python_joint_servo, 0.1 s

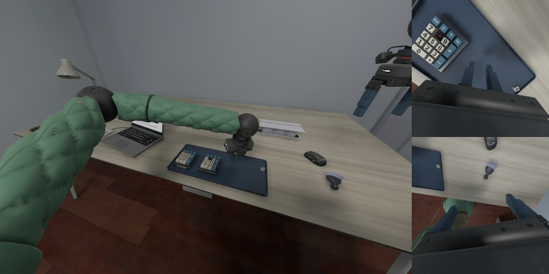R joints 19 113 4 120 120 -98 29, 491 -532 1091, 0 0 -100, 0 -100 0, 110. L joints 100 12 -99 110 80 -85 107, 642 -174 813, 29 4 -96, 14 -99 0, 26. Torso joints 456. Camera 149 -12 1238, 85 -5 -53, -6 -100 0
right.servo_j([0.323, 1.970, 0.063, 2.100, 2.102, -1.704, 0.512])
right.gripper.move(0.110)
left.servo_j([1.748, 0.203, -1.721, 1.922, 1.404, -1.488, 1.869])
left.gripper.move(0.026)
torso.move(0.456)

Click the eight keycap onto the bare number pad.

right.servo_j([0.326, 1.967, 0.059, 2.104, 2.099, -1.702, 0.514])
left.servo_j([1.737, 0.067, -1.709, 1.812, 1.448, -1.568, 2.178])
torso.move(0.459)
